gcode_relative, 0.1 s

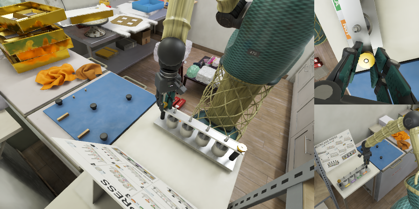R 718 -160 118, -1 0 -100, 89 -45 -1, 26. Camera 1092 81 567, -56 -42 -72, -65 76 7

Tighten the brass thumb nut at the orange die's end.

G91 G1 X0.0 Y0.0 Z0.0 A0.0 B0.0 C-0.2 S0.0
